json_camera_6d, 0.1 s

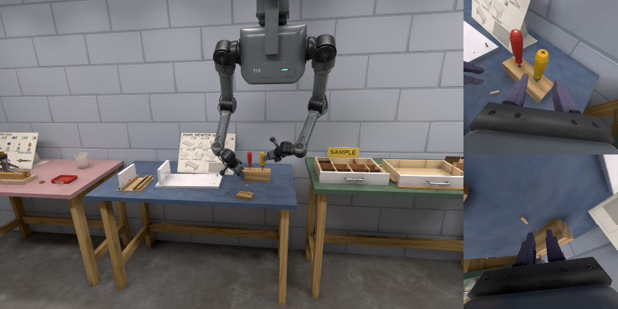R 58 129 1697, 38 57 73, -67 -38 64, 24. L 234 23 1703, -35 27 90, 90 -18 40, 50. Base. Camera 748, -4 -95 -32
{"right": {"position": [0.058, 0.129, 1.697], "rotation": [-0.639, 0.732, -0.236, -0.669, -0.377, 0.641], "gripper": 0.024}, "left": {"position": [0.234, 0.023, 1.703], "rotation": [-0.269, -0.947, 0.177, 0.898, -0.180, 0.401], "gripper": 0.050}, "base": [0.000, 0.000, 0.000]}

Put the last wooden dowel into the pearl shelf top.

{"right": {"position": [0.073, 0.132, 1.686], "rotation": [-0.473, 0.837, -0.276, -0.763, -0.232, 0.604], "gripper": 0.024}, "left": {"position": [0.234, 0.023, 1.703], "rotation": [-0.268, -0.947, 0.177, 0.898, -0.180, 0.401], "gripper": 0.050}, "base": [0.000, 0.000, 0.000]}
